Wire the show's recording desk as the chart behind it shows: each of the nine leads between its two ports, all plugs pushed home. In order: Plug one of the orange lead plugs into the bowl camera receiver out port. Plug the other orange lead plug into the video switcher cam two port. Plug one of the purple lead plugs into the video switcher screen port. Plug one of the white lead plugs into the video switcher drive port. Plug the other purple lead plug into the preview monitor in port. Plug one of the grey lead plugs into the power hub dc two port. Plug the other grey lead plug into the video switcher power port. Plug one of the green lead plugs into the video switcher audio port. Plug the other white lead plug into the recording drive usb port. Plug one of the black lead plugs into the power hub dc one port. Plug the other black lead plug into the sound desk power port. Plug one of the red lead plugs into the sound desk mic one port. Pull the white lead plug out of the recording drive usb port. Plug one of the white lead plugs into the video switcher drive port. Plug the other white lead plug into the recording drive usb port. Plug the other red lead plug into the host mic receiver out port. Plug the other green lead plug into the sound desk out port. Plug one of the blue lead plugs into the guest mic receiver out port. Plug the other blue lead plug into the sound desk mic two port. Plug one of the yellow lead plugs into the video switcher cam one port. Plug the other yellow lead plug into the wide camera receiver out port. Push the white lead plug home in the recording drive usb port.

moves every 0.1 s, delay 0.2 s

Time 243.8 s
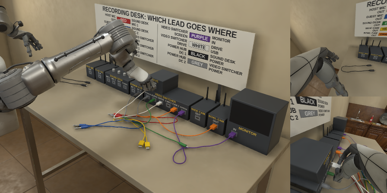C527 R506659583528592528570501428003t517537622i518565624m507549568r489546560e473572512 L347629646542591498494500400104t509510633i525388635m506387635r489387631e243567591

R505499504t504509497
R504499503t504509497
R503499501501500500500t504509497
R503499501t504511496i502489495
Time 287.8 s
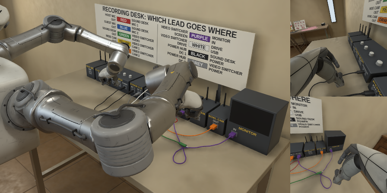C527 R535629470494591542599500512010t517532622i518569624m507547580r489543571e489579361 L454662602518591539592499460007t517466623i518432624m507454580r490457572e395582588

L476488450499473501500e518476479
L477489452499472501500e516479480
L481491455499470501500e512490486
L487494460499470500500e508503494
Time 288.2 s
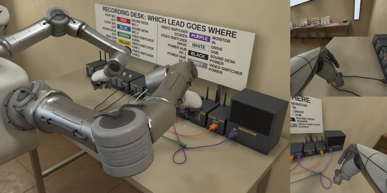C527 R535629470494591542599500512010t517532622i518569624m507547580r489543571e489579361 L444657582502590543600499497007t517466623i518432624m507454580r490457572e401572580

L493497467498469500500e507512499
L498500473498469501500
L504503479499470501500
L510506485499470500500
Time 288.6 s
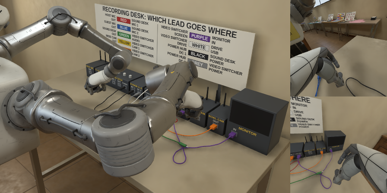C527 R535629470494591542599500512010t517532622i518569624m507547580r489543571e489578361 L441656568484591539592500539007t517466623i518432624m507454580r490457572e403574579

L515508491499469499500
L520511497500470499500
L524513502500470500500
L526514504500470500500
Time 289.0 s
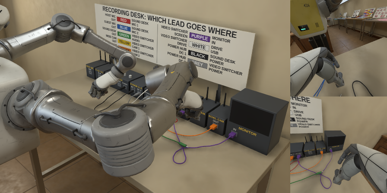C527 R535629470495591542599500512010t517532622i518569624m507547580r489543571e489578361 L446659563469591529568500574007t517466623i518432624m507454580r490457572e406583580

L527515505500470499500
L525517506500471499500
L519523505500476499500
L512529504501481499500
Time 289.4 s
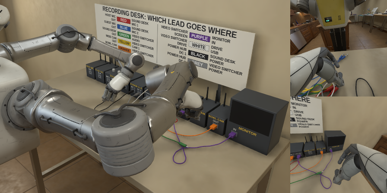C527 R535629470495591542599500512010t517532622i518569624m507547580r489543571e489578361 L457665564459590513531501595007t517466623i518432624m507454580r490457572e409595578

L504527502501489499500
L499522502501495498500
L497515501500498498500
L497511501500499499500
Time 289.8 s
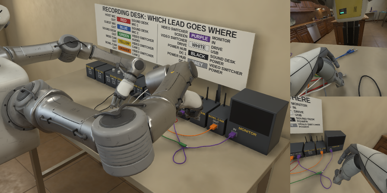C527 R535629470494591542599500512010t517532622i518569624m507547580r489543571e489578361 L460675565457590506514500599007t517466623i518432624m507454580r490457572e409605578

L497507500
L497504500
hold
hold
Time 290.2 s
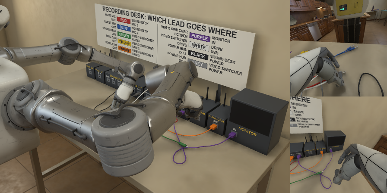C527 R535629470494591542599500512010t517532622i518569624m507547580r489543571e489578361 L460679566458591505513500599007t517466623i518432624m507454580r490457572e409607578

hold
L495505500t500498500i500501500
L492511500t501495498i501504498m500499499r500500499
L491514501t500498500i500501500m500499500r499500500
L491512501i500501500
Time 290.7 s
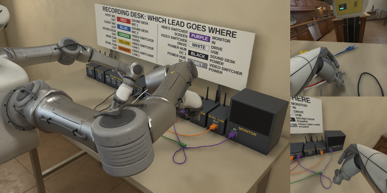C527 R535629470494591542599500512010t517532622i518569624m507547580r489543571e489578361 L458681566458591506513500599005t517464622i519433623m507453580r490457571e408608579

L493510500m500500501
L495507500t500501500
L496504500r501500500
L497502500
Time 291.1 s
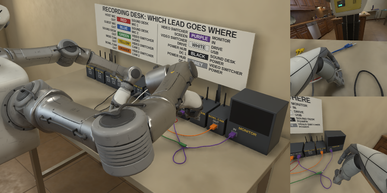C527 R535629470494591542599500512010t517532622i518569624m507547580r489543571e489578361 L456686566458591505513500599004t517464622i519434623m507453580r489457571e406610580

L497502500i500500501
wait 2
Lt500498501i500502501
Lt501496501i500504501
hold
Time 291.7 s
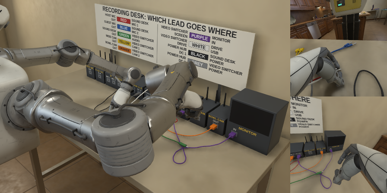C527 R535629470494591542599500512010t517532622i518569624m507547580r489543571e489578361 L456686566458591505513500599004t517464622i519435623m507453580r490457571e406610580

Lt501496500i500504500
Lt501496500i500505500
Lt500496500
Lt500496499i500503499
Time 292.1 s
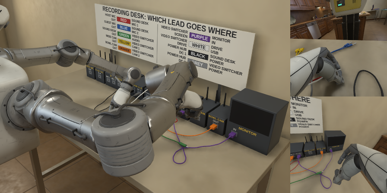C527 R535629470494591542599500512010t517532622i518569624m507547580r489543571e489578361 L456686566458591505513500599000t518459622i519440623m507453580r490457571e406610580

Lt501488495i502511494m500500497r500500497
Lt502480491i504518489
Lt502479490i504519488m500500496r500500497
Lt502480491i504518489m500500497r500500497
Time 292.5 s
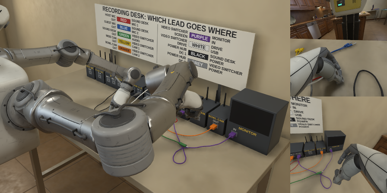C527 R535629470494591542599500512010t517532622i518569624m507547580r489543571e489578361 L456686566458591505513500599000t518457621i519442622m507453578r490456569e406610580

Lt502480491m500500497r500500497
Lt502480491m500500497r500500497
Lt502480491m500500497r500500497
Lt502480491m500500497r500499497
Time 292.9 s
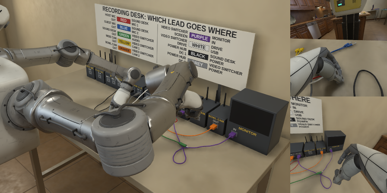C527 R535629470494591542599500512010t517532622i518569624m507547580r489543571e489578361 L456686566458591505513500599000t519457622i519442623m507453574r490456565e406610580

Lt502481491m500500497r500499497
L493501500t502481491m500500497
L485499501t502481491m500499497r499499498
L476498502t502481491
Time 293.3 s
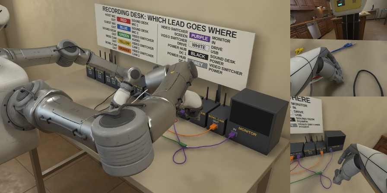C527 R535629470494591542599500512010t517532622i518569624m507547580r489543571e489578361 L455686566458591505513500599000t519457622i519442623m507453570r490455562e406610581

L470497504t502480491r500498499
L466498504t502480491e478486518
L464499504t502480490i504519489r500499501e476487517
L463500503t502480490
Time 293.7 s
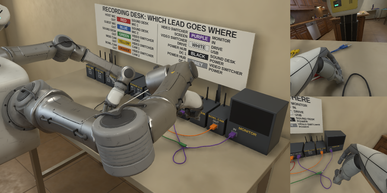C527 R535629470494591542599501512010t517532622i518569624m507547580r489543571e489578361 L446685568458591506512500599000t519456622i519442623m507452568r490454559e397604588

L467500503t502480490i504519488
L472500503t502479490
L478501503t502482491i504517490
L483500503t502480490i504518488
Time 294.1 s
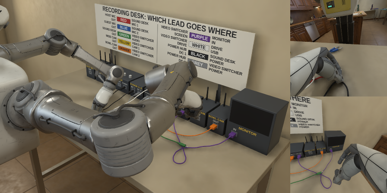C527 R535629470494591542599500512010t517532622i518569624m507547580r489543571e489579361 L432686569459591506513499599000t518457622i520442623m507452568r489453560e386600595

L487500502t502482491i504516490
L491500501t502480490i504518489
L494500500t502485493i503514492m500499499
L496500500t501491496i502509496r500500499
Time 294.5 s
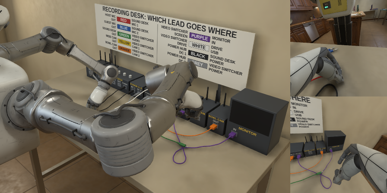C527 R535629470494591542599500512010t517532622i518569624m507547580r489543571e489579361 L427686570458591506513500599000t518457622i519442623m507452568r489453560e382599597

L497500500t501489495i502511494
Lt501491496i502509496
Lt501491496i502509495
Lt501490496r500500501
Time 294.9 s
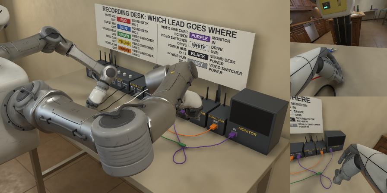C527 R535629470494591542599500512010t517532622i518569624m507547580r489543571e489579361 L426686570458591506513500599000t518457622i519442623m507451567r489453559e382599597

Lt501492497i501507496
Lt500497499i500503499r499500500
Lt500501500i499500500r500500499
Li500499500
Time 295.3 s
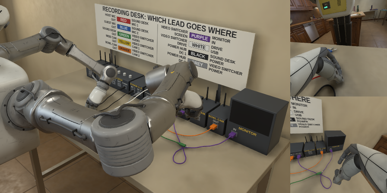C527 R535629470494591542599500512010t517532622i518569624m507547580r489543571e489579361 L426686570458591506513500599000t518457623i520442624m507451567r489453560e382599597

Lt500501500
Lt500501500i500498500
Lt500503500i500497500
Lt499507500i499492500m500501503r500501503
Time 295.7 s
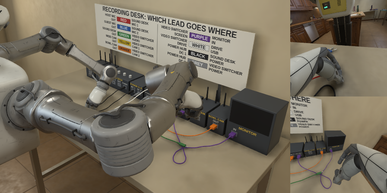C527 R535629470494591542599500512010t517532622i518569624m507547580r489543571e489579361 L426686570458591506513500599000t518458623i520441624m507451567r489454559e382599597

Lt499506500i499494500m500502507r500502505
Lm500502509r500501506
Lt500501500m500501508r500501506
Lm499500506r500501506
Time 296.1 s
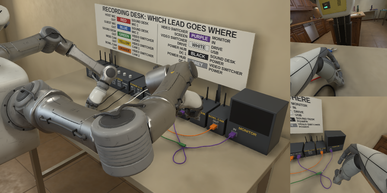C527 R535629470494591542599500512010t517532622i518569624m507547580r489543571e489579361 L426686570458591506513500599005t517465623i519434624m507453574r489455564e382599597

L499499500m499500502r500501505
L500492500m500500502
L502485499r500500502
L513481497
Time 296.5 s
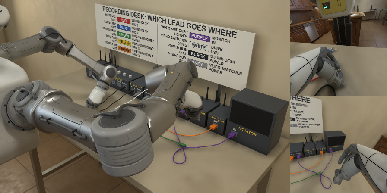C527 R535629470494591542599500512010t517532622i518569624m507547580r489543571e489579361 L426685570458591506513500599005t517465623i519434624m507453579r489456570e382598597

L525482494
L534485492500501500500
L537488491500503500500
L537494491500505500500
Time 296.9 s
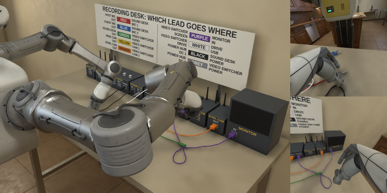C527 R535629470495591542599500512010t517532622i518569624m507547580r489543571e489579361 L436678568458591506513500599005t517465623i519434624m507453580r489456571e388597594

L535499491500507499500
L533503491501508499500
L531504492501509500500
L525504493501508500500
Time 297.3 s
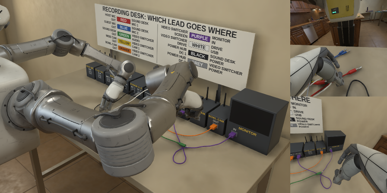C527 R535629470495591542599500512010t517532622i518569624m507547580r489543571e489579361 L451677565459591509522500598005t517465623i519434624m507453580r489456571e403601584

L519503495500506499500
L512502497501504499500
L508502498501503500500
L505501498
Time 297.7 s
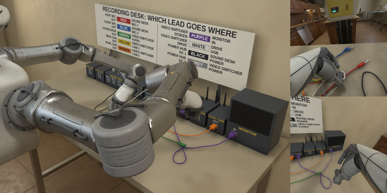C527 R535629470494591542599500512010t517532622i518569624m507547580r489543571e489579361 L461678563460591512530500595005t517465623i519434624m507453580r489456571e413606574

L502500498
L500499500
L499499500
hold
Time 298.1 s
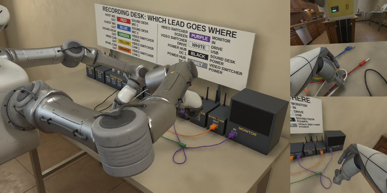C527 R535629470494591542599500512010t517532622i518569624m507547580r489543571e489579361 L463679562460590513531500595005t517465623i519434624m507453580r489456571e415608571

hold
L490500503500501499500
L481501507
L474501510500502500500
L474503510499502500500
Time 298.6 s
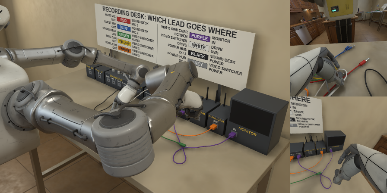C527 R535629470494591542599500512010t517532622i518569624m507547580r489543571e489579361 L461679563460591514532499595005t517465623i519434624m507453580r489456571e412606575

L482509507
L491514503
L500514499
L505510497
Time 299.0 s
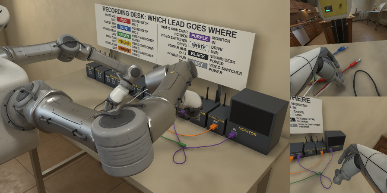C527 R535629470495591542599500512010t517532622i518569624m507547580r489543571e489579361 L453682567461591514534500594005t517465623i519434624m507453580r489456571e407605580

L508504495
L510500495
L510500495
L509501496
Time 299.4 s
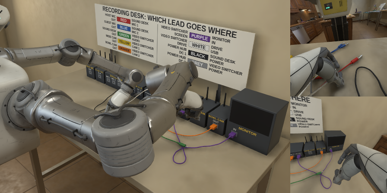C527 R535629470494591542599500512010t517532622i518569624m507547580r489543571e489579361 L456686565460591514534500594005t517465623i519434624m507453580r489456571e411609576

L504502498
L500503499
hold
hold
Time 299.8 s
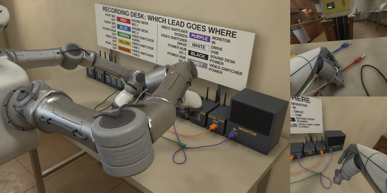C527 R535629470494591542599500512010t517532622i518569624m507547580r489543571e489578361 L459686564460591514534500594004t517464622i519434623m507453580r489456571e413611573

Li499501501
hold
Lt500499501
Lt501496500i501504500
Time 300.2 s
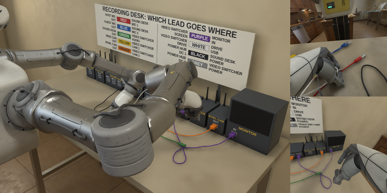C527 R535629470494591542599500512010t517532622i518569624m507547580r489543571e489578361 L459686564461591514534500594004t517464622i518435623m507453580r489456571e413611573

Li501505500
Lt501495500
Li500504501
Lt501497501i500504501
